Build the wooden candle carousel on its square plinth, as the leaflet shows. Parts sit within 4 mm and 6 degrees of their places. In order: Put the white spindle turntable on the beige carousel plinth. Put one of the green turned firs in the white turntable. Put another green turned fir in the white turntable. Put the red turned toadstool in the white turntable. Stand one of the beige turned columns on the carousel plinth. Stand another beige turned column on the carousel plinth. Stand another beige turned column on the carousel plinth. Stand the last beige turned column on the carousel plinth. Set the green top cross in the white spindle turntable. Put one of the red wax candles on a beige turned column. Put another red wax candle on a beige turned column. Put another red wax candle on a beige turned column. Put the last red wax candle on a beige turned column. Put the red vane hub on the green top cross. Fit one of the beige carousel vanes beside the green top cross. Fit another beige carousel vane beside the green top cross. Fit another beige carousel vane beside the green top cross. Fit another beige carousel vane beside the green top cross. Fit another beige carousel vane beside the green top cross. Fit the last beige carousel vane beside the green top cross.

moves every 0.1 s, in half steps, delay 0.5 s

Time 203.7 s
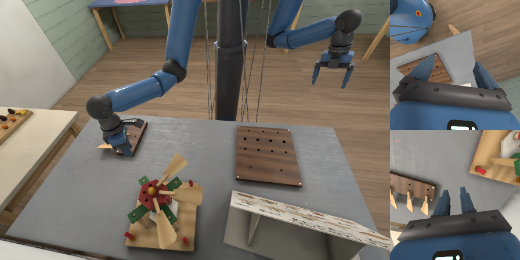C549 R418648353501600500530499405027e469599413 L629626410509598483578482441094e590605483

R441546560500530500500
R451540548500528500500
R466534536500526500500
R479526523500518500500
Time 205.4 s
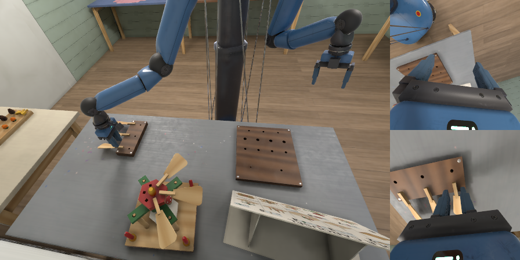C549 R391671380503600499484500401027e456596420 L629626410509598483578482441094e590605483

hold
R500502500
hold
R501500502501500502473
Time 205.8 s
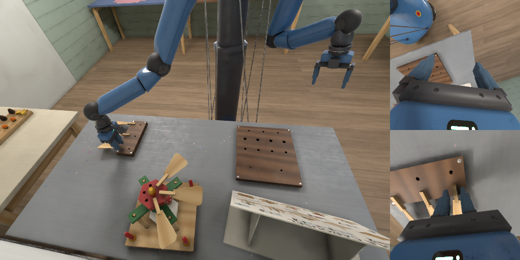C549 R390677380504600499484500401027e454594419 L629626410509598483578482441094e590605483

hold
R500500500500500500500
hold
hold
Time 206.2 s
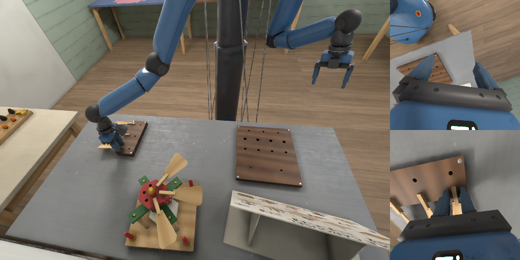C549 R390680380504600499484500401027e453594419 L629626410509598483578482441094e590605483

hold
hold
hold
R500486500
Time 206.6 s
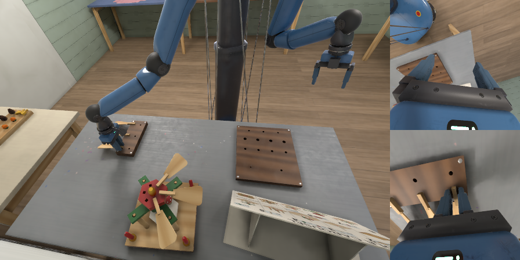C549 R390680380503600499484500401012e453594419 L629626410509598483578482441094e590605483

R500474500
R501464497
R505460496500498500500
R513452483500488500500
R522444468500480500500
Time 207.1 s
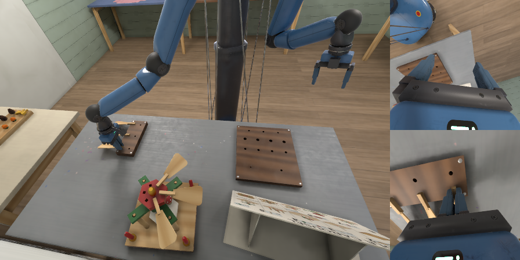C549 R390679380503600499484500401009e454594419 L629626410509598483578482441094e590605483

R533438452500474500500
R543434437501470497500
R548436429501468497500
R551440424500470500500
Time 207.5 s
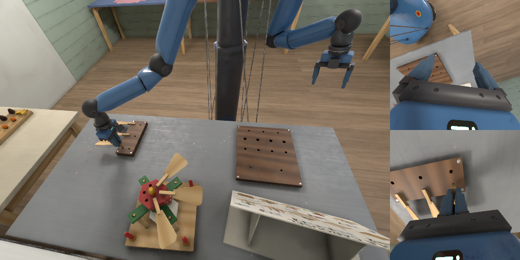C549 R391671379503600499485500401009e456596420 L629626410509598483578482441094e590605483

R550442422500474500500
R552444421499476498500
R554448421499476498500
R554450421500476500500
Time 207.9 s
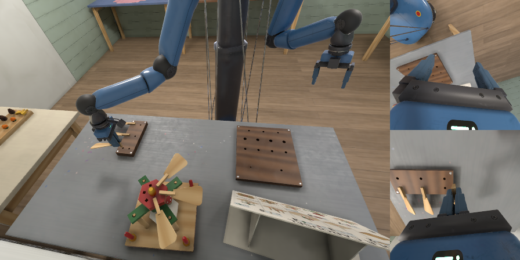C549 R401656365503600500509500400009e461596416 L629626410509598483578482441094e590605483

R555452418500476500500
R555454418499476498500
R557454417499476498500
R557456417500476500500
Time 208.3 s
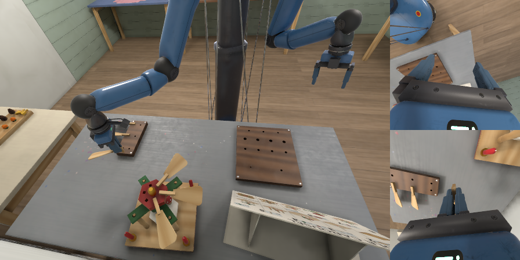C549 R411645350503600501526500403009e463595410 L629626410509598483578482441094e590605483

R556460415500474500500
R558462415500474500500
R557466413500472500500
R556472415500468500500
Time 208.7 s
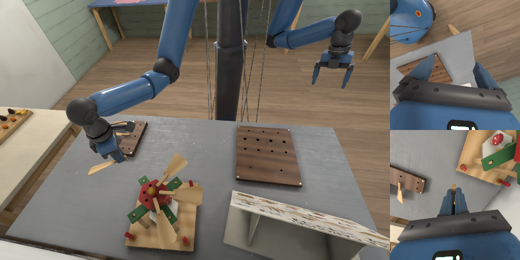C549 R425633330503600502546500411009e465589396 L629626410509598483578482441094e590605483

R553482423497466499500
R547492432497468499500
R533508452498474501500
R521520469498480501500
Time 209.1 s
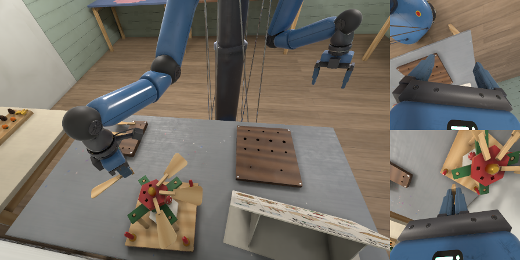C549 R437626314502600503561501420009e467582386 L629626410509598483578482441094e590605483

R509526484
R502524495500496500500
R500514500
hold
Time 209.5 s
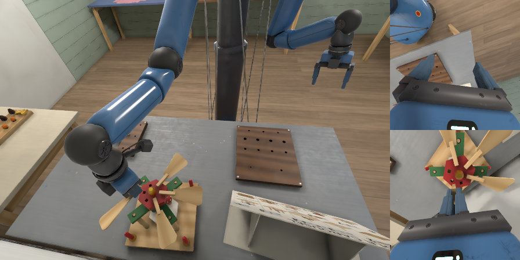C549 R449624297502600503579501439009e472568371 L629626410509598483578482441094e590605483

hold
R498502501
R498504501498502501500
R500506500
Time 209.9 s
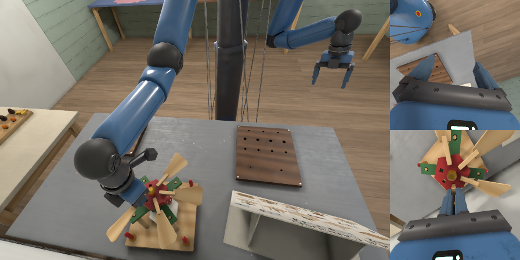C549 R450628295502600503583500444009e472565369 L629626410509598483578482441094e590605483

R500508500
R500508500
R500508500
R500506500
hold
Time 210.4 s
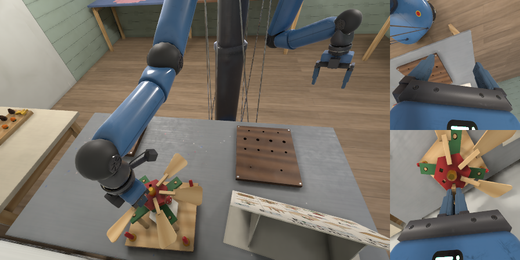C549 R450629295501600503582500443009e472565370 L629626410509598483578482441094e590605483

hold
R500506500
R500514500
R498518501
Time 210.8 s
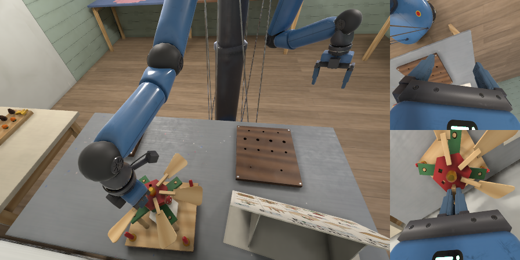C549 R450631295501600502582500443009e472565369 L629626410509598483578482441094e590605483

R498516501
R500510500
hold
hold
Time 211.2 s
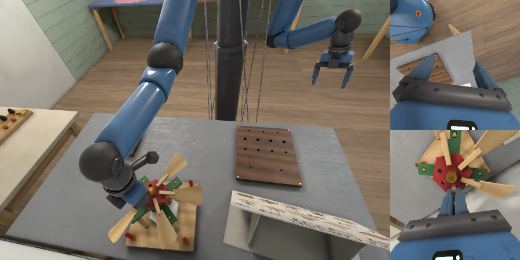C549 R450632295501600502582500443009e472565369 L629626410509598483578482441094e590605483

R500502500500502500510
R500502500500502500508
R500500500500500500500
hold
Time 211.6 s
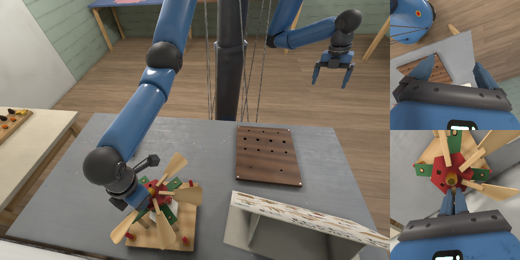C549 R450635294501600502582500443009e472564369 L629626410509598483578482441094e590605483

hold
hold
hold
hold
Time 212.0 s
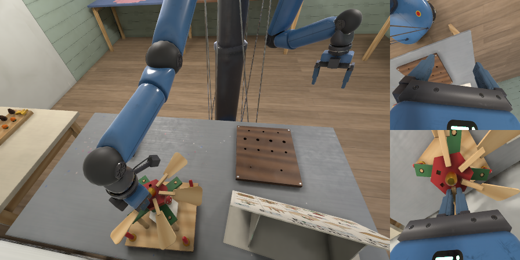C549 R450635295501600502582500442018e472564369 L629626410509598483578482441094e590605483

R500486500
R499472503
R496458508500504500500
R492454518500508500500
R477474542500520500500
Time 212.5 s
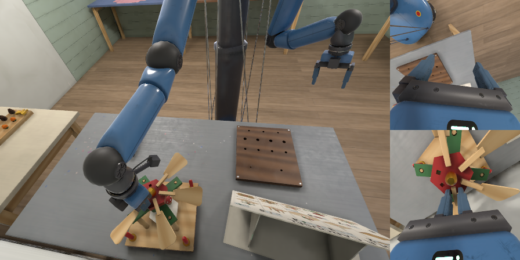C549 R450635294501600502582500442017e472564369 L629626410509598483578482441094e590605483

R465504568502530499510
R458522584502532499500
R454528589500530500500
R453532592500528500500
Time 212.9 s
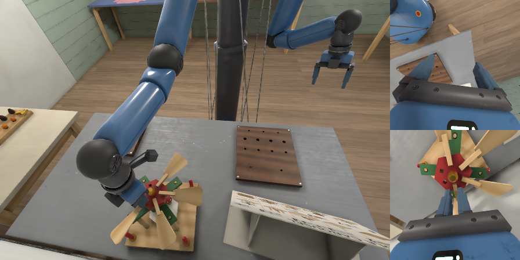C549 R449627296501600502580500440017e472568371 L629626410509598483578482441094e590605483

R453532594502526499500
R455534591502524499500
R456536589500522500500
R454536589500520500500
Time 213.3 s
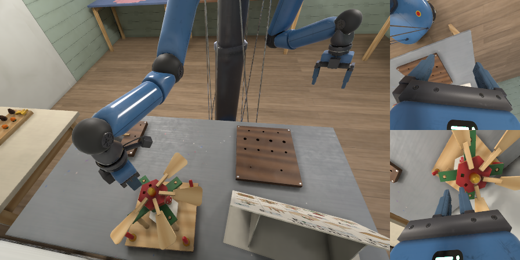C549 R441629310502600502566500425027e470578381 L629626410509598483578482441094e590605483

R454536589502520499500
R454536589502520499500
R454536589501522502500
R456538589501522502500
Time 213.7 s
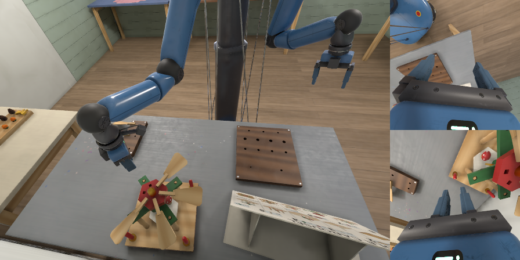C549 R431636330503600501551500414027e468590396 L629626410509598483578482441094e590605483

R456540589500520500500
R455538587500520500500
R455540587500522500500
R455542587502524499500
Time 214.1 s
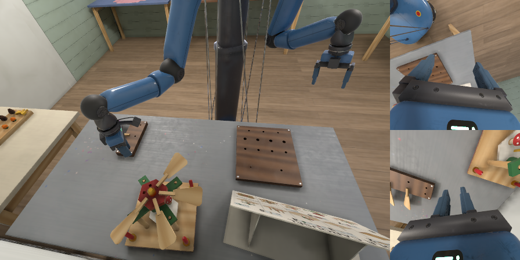C549 R420644350503600501537500407027e468597409 L629626410509598483578482441094e590605483

R457542586503524501500
R456542584501526502500
R459542581501528502500
R466540570500528500500
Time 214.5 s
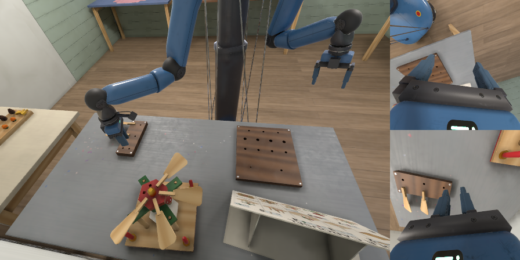C549 R410653369503600500521499402027e468601420 L629626410509598483578482441094e590605483

R473536555500524500500
R480528537501518502500
R487522524501512502500
R495512510
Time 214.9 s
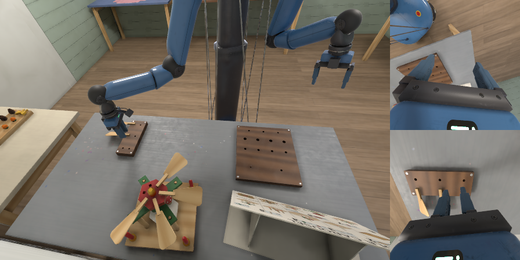C549 R400663388504600500502500400027e467602427 L629626410509598483578482441094e590605483

hold
hold
hold
R500508500
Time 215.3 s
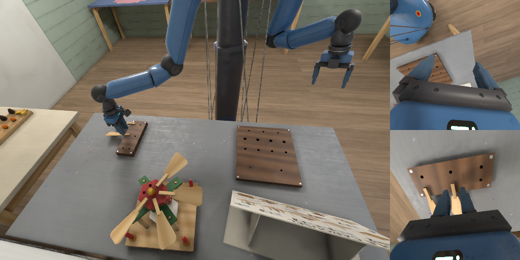C549 R394670399503600499485500401027e465602430 L629626410509598483578482441094e590605483

R498518501
R498526501
R500532500
R500528500
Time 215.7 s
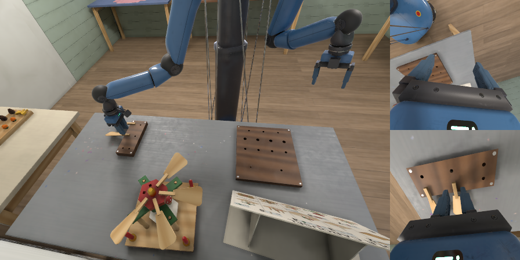C549 R394671399503600499484500401027e465602431 L629626410509598483578482441094e590605483

R500520500
R500510500
R501504502
hold
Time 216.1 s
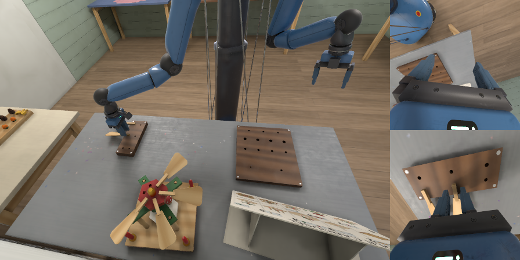C549 R394676399503600499484500401027e464601430 L629626410509598483578482441094e590605483

R500500500500500500473
hold
hold
hold
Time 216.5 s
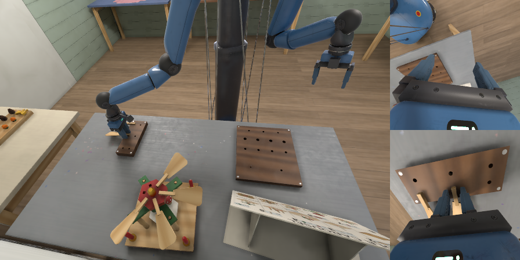C549 R394679399503600499484500401027e463601430 L629626410509598483578482441094e590605483

hold
hold
hold
hold
R501488502
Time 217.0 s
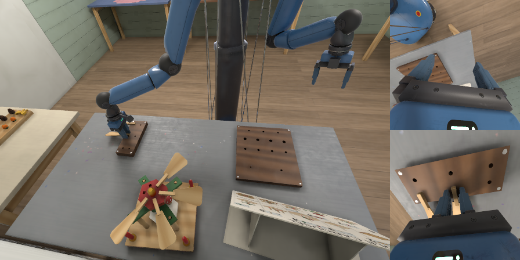C549 R394680399503600499484500401016e463601430 L629626410509598483578482441094e590605483

R500474500
R501468497
R505464492
R514460474
R522458456
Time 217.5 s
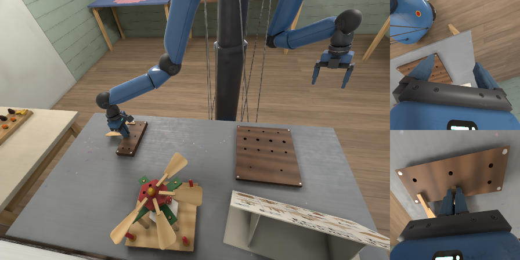C549 R394679399503600499484500401009e464601430 L629626410509598483578482441094e590605483

R532456437499498498500
R540452423
R544450418500498500500
R544452416500498500500
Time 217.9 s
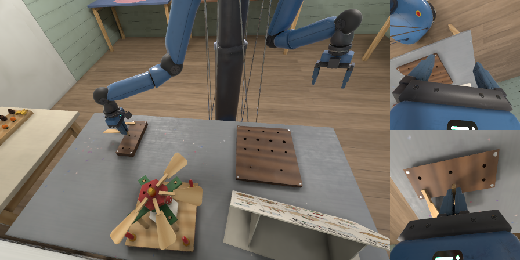C549 R395672398503600499484500401009e465602430 L629626410509598483578482441094e590605483

R544452416
R544454416499498498500
R545454413
R545456413499498498500
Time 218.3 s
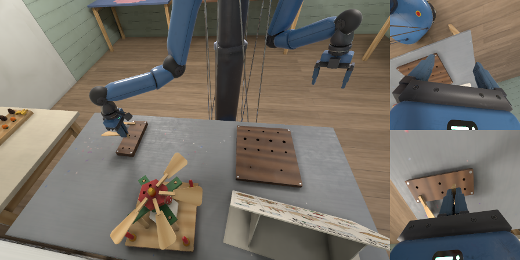C549 R402662384503600499485500401009e468602427 L629626410509598483578482441094e590605483

R545456413
R545458413500498500500
R545458413
R545458413
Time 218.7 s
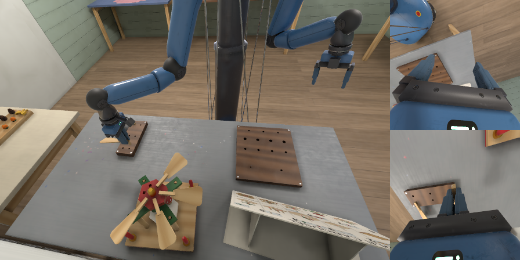C549 R414650363503600499486500401009e469600418 L629626410509598483578482441094e590605483

R547458413499498498500
R546460411
R546460411500498500500
R545462413
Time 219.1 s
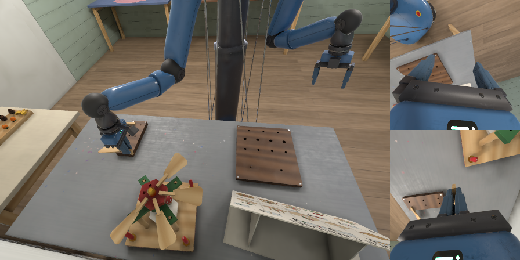C549 R423642346503600500488500401009e469597410 L629626410509598483578482441094e590605483

R544466416498498501500
R541472419
R535482434499498498500
R526494450499498498500
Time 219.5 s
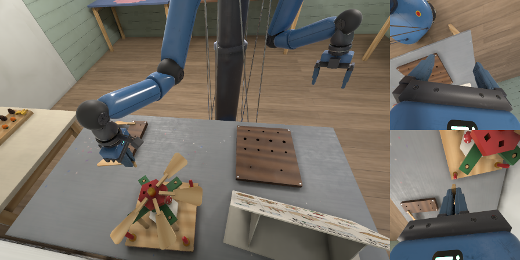C549 R433633326503600500489500401009e468591397 L629626410509598483578482441094e590605483

R515508471
R503516490
R500514500
hold
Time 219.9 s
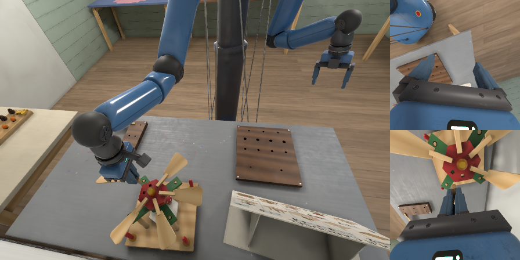C549 R443626308503600500490500401009e470581383 L629626410509598483578482441094e590605483

hold
hold
R499500503
R497502503498500501500
